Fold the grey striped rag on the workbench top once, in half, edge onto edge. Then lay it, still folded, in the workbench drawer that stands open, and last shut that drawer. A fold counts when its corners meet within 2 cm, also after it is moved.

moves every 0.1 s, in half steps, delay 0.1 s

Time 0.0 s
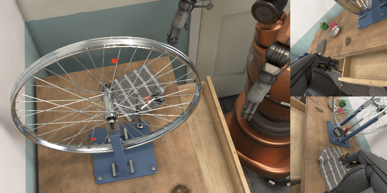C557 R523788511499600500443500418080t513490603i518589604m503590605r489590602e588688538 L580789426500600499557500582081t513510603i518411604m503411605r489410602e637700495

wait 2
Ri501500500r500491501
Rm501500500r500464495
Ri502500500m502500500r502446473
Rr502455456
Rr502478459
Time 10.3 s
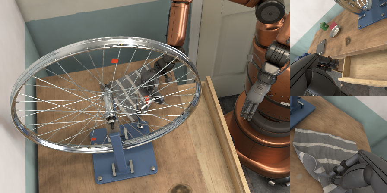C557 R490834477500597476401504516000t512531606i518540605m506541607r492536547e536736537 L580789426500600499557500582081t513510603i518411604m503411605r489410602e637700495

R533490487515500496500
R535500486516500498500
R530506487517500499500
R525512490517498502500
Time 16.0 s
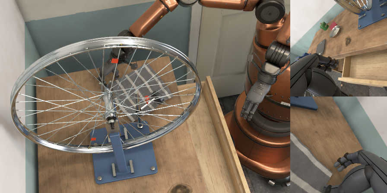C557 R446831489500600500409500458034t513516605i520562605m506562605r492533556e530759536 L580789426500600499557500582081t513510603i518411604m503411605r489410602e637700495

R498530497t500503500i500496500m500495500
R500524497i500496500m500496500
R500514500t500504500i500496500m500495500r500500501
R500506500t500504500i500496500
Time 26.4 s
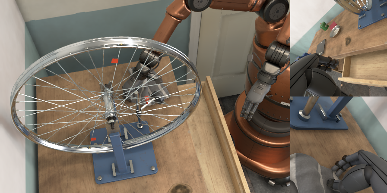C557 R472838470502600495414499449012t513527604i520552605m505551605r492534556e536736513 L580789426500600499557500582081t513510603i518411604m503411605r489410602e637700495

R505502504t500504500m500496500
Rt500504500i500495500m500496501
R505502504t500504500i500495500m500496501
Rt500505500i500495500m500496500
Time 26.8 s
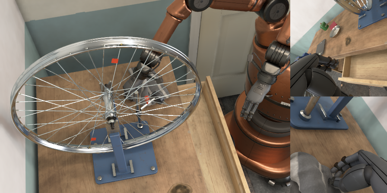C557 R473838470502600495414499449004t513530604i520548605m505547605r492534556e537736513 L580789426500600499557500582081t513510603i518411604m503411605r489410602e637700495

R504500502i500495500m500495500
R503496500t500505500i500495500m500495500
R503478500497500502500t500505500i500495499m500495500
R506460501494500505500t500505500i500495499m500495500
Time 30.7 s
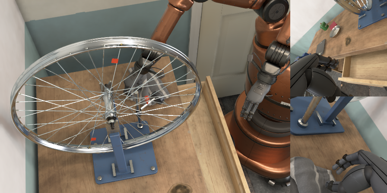C557 R474830471503600496414500449024t513521605i520558605m505558605r492534556e538730518 L580789426500600499557500582081t513510603i518411604m503411605r489410602e637700495

hold
Rt500498500i500502500m500502500
hold
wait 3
R500510500
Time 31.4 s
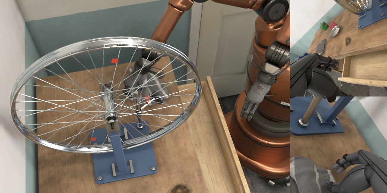C557 R474830471503600496414500449027t513519605i520559605m505560605r492534556e538730518 L580789426500600499557500582081t513510603i518411604m503411605r489410602e637700495

R500520500501502502500
R500524500504504502500
R499520498505504504500
R497522502505504504500
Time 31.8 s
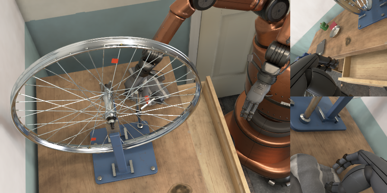C557 R474835471502600498413501451028t513519605i520560605m505560605r492534556e540731506 L580789426500600499557500582081t513510603i518411604m503411605r489410602e637700495

R497520500
R497514500502502503500
R498504501
hold
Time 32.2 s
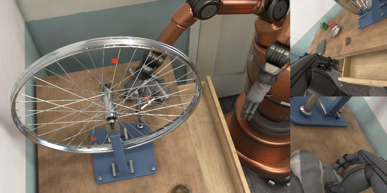C557 R474838471500600500412500452027t513519605i520559605m505559605r492534556e541733500 L580789426500600499557501582081t513510603i518411604m503411605r489410602e637700495

hold
R501504502t500505499i500497500m500497500
Rt500506500i500496500m500495500
R504504502i500496500
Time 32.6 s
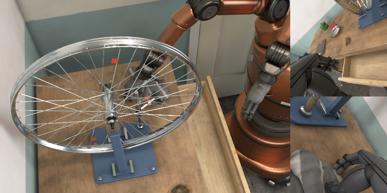C557 R474838471499600500412499452025t513521604i520558605m505558605r492534556e542734499 L580789426500600499557501582081t513510603i518411604m503411605r489410602e637700495

Rt500504500i500496500m500495500
Rt500504500i500496500m500495500
R502504503t500505500i500496500
Ri500496500m500495500
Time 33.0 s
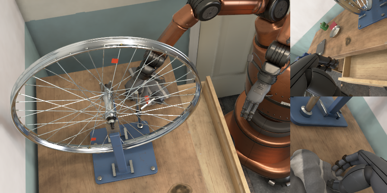C557 R474838471499600500412499452015t513525605i520554605m505552605r492534556e542733499 L580789426500600499557501582081t513510603i518411604m503411605r489410602e637700495

R504504502t500505500i500495500m500495500
Rt500505500i500495500m500495500
Rt500505500i500495500m500495500
Rt500506500i500495500m500495500
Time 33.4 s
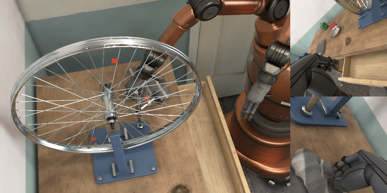C557 R475838472499600500412500452003t512531605i520548605m505546605r492534556e542733499 L580789426500600499557501582081t513510603i518411604m503411605r489410602e637700495

Rt500506499i500495500m500495500
Rt500507500i500495500m500495500
Rt500508499i500495499m500494499
Rt500503499i500495498m500499499
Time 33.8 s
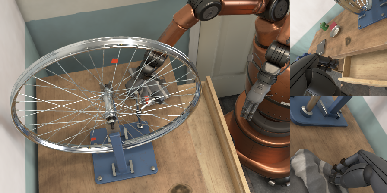C557 R474838472499600500412499452000t512533606i520543606m506543606r492534556e542733499 L580789426500600499557501582081t513510603i518411604m503411605r489410602e637700495

Rt500511497i499495499m499494498
Rt501518494i497493497m498491496r500500498
Rt502524492i496491497m498488495
Rt502525491i496490496m499488494r500500497
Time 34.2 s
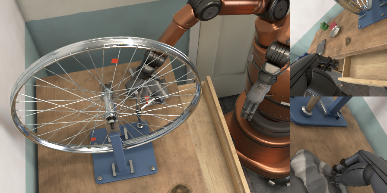C557 R474838472499600500412499452000t512533606i520542605m505542606r492534554e542733498 L580789426500600499557500582081t513510603i518411604m503411605r489410602e637700495

Rm499489494
Rr500500498
Rr500500498
R504500502499498498500r500500498
R504488502496498498500r500500498
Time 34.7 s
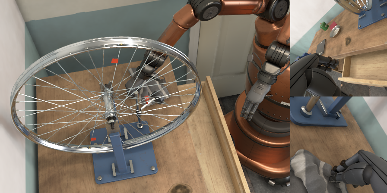C557 R474838472499600500412499452000t512533606i519542606m506542607r492534552e542733499 L580789426500600499557501582081t513510603i518411604m503411605r489410602e637700495

R506476501492498499500r500500498
R507466502490496503500r500500498e504474525
R510466503490496503500r500501498e509474518
R508470501492496503500e510478510
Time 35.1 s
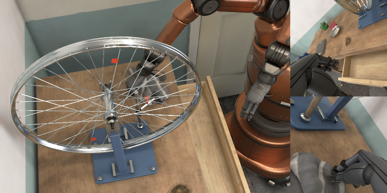C557 R475833472499600495413497450000t512534606i519542606m507542607r492534549e542729503 L580789426500600499557500582081t513510603i518411604m503411605r489410602e637700495

R507480499494498502500r500501499
R503490500r500501499
hold
Rr500501499
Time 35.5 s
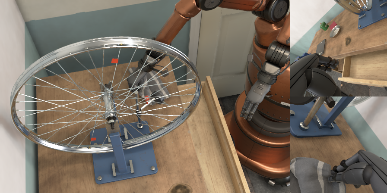C557 R477829472498600490414493449000t512533606i519542606m507542607r492535548e544726504 L580789426500600499557500582081t513510603i518411604m503411605r489410602e637700495

hold
R506492501497500502500
R513480500495500506500
R522472498492500509500
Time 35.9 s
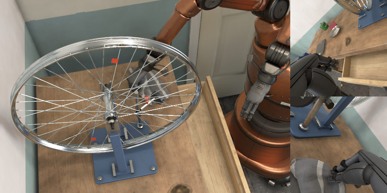C557 R477828472496599489414491450000t512533606i519542606m507542607r492536547e545725504 L580789426500600499557500582081t513510603i518411604m503411605r489410602e637700495

R528472501490498510500
R531478504490498510500
R528484504492500509500
R520492502
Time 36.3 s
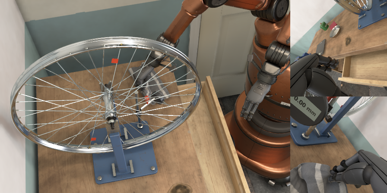C557 R483822472489598482416481450000t512533606i519542606m507542607r492536547e549720501 L580789426500600499557500582081t513510603i518411604m503411605r489410602e637700495

R508496501498500501500
hold
hold
hold
hold
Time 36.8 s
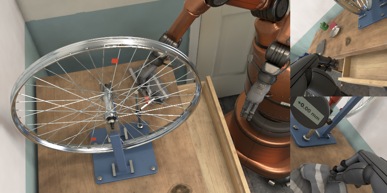C557 R485822472488597481416480450000t512533606i519542606m507542607r492536547e551718500 L580789426500600499557500582081t513510603i518411604m503411605r489410602e637700495

R524504504492500506500
R547510512481498512500
R555520513478498514500
R555530513479498516500
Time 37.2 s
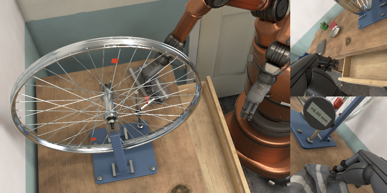C557 R493824474481594470418468452000t512533606i519542606m507542607r492536547e550720498 L580789426500600499557500582081t513510603i518411604m503411605r489410602e637700495

R547536509483498513500
R538538506486498508500
R528536506491498505500e476544496
R519532505495500504500e480538498
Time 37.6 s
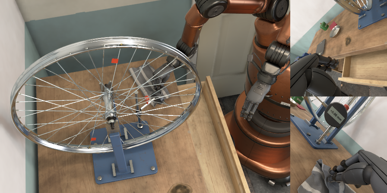C557 R500831475475589461421458455000t512533606i519542606m507542607r492536547e546728496 L580789426500600499557500582081t513510603i518411604m503411605r489410602e637700495

R510518500497500502500
R504506499
hold
hold
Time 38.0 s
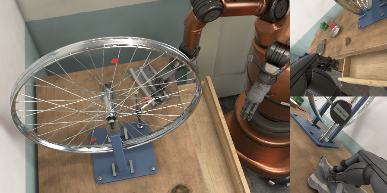C557 R502834475474588459422456456000t512533606i519542606m507542607r492536547e544733496 L580789426500600499557500582081t513510603i518411604m503411605r489410602e637700495

hold
Rt502517494i499495498m498495496r500499502
Rt501502498i501506500m499505498r500498505
Rt500490499i501512500m499513499r500499505
Rt500488498i500510499m500513499r500499505
Rt500488499i500511499m500511500r500499505
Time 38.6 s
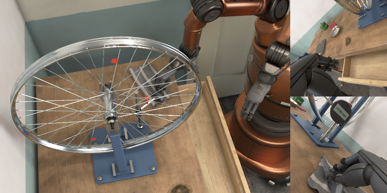C557 R502834475474588459422456456005t513531605i520549605m506549605r492534551e544733496 L580789426500600499557500582081t513510603i518411604m503411605r489410602e637700495

Rt500494499i500505500m500504500
Rt500498500r500500502
hold
hold
hold
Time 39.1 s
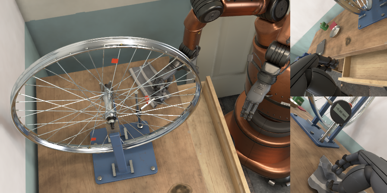C557 R502834475474588459422456456021t513522604i520556605m506556605r492534555e544733496 L580789426500600499557500582081t513510603i518411604m503411605r489410602e637700495

hold
R501496502
R503482508
R508468514502500499500
R512464516509500493500
R513466513516500485500
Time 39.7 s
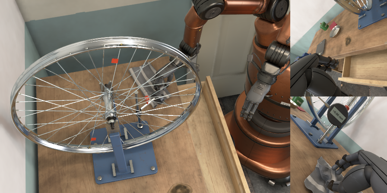C557 R503831477474588460422457456021t513522604i520556605m506556605r492534556e545729497 L580789426500600499557500582081t513510603i518411604m503411605r489410602e637700495

R509472508519500482500e540442502
R506478505519502482500e541454491
R504484502517502487500e531466494
R502490503513502490500e518476501
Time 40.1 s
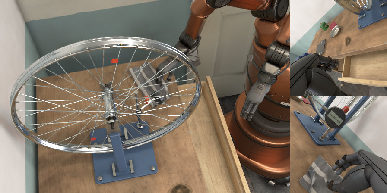C557 R506825479486595474417475451021t513523604i520556605m506556605r492534556e554715498 L580789426500600499557500582081t513510603i518411604m503411605r489410602e637700495

Re510488503
R500498500502500499500
R500498500
hold
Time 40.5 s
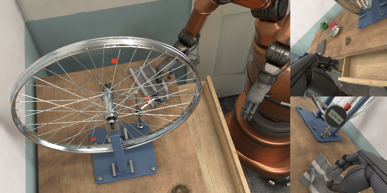C557 R506824480489597478416479450021t513523604i520556605m506556605r492534556e556714498 L580789426500600499557500582081t513510603i518411604m503411605r489410602e637700495

R499500498t500505500i500495500m500495500
R495502491504506495500e510500480
R489502483507514489500t500503500i500497500m500498500e522500460
R485504474512522486500t500505499i499498499m500498499e531504448
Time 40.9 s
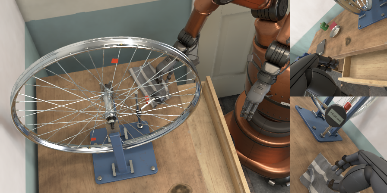C557 R505824479491597479415481452014t513525604i520553605m506553605r492534556e556714497 L580789427500600499557501582081t513510603i518411604m503411605r489410602e637700495

R481508469513526485500t500499500i500499500m499500500e533510441
R479518463513524485500t500505498i499497499m500497499r500500499e526522439
R479528460512522486500t501510496i499494498m500494498r500500497e515534445
R487538470507512492500t502515495i499492498m500493497e503540455
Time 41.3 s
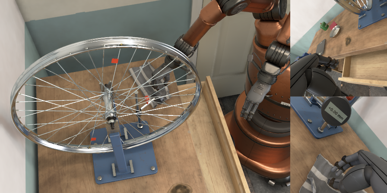C557 R501827472501599490405497468008t513529603i519550605m505551605r492534555e563719482 L580789426500600499557501582081t513510603i518411604m503411605r489410602e637700495

R494542482i499494498
R497540492r500500498
R500534500500500500500t499490504i501505502m500505503r500500503
R500518500
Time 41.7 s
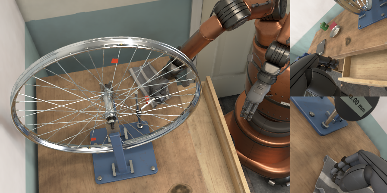C557 R500836468503600492404500471000t514538601i519546604m505545602r492534552e561727476 L580789426500600499557501582081t513510603i518411604m503411605r489410602e637700495

hold
R501500502
hold
hold
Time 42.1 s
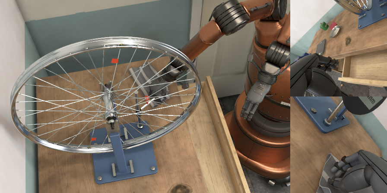C557 R500838468503600492404500471009t513529604i520550606m505550605r492534556e561728475 L580789426500600499557500582081t513510603i518411604m503411605r489410602e637700495

R500502500
R500504500
hold
hold
R503502500t500487500i500513499m500513500
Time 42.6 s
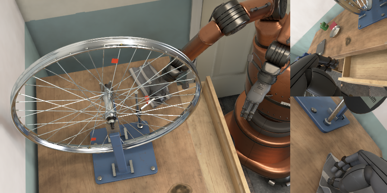C557 R500838468502600492404500471009t513529604i520550606m505550605r492534556e561728475 L580789426500600499557501582081t513510603i518411604m503411605r489410602e637700495

R504502502t500472499i499526499m500525500
R505502504t500461497i498534498m500535498
R507502502t500463495i499524499m500535496
R506502501t500472494i500509500m499528495
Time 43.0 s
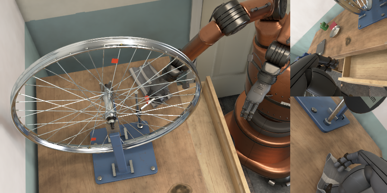C557 R500838468503600492404500471049t513509605i519572605m505569605r492534556e561728475 L580789426500600499557500582081t513510603i518411604m503411605r489410602e637700495

R504500499t501489497m499517496
R506500501t500507503i501496501m500499502
R507500502t500520506i501493501m501486505r500500499
Rt500526505i500491501m501481505r500500497
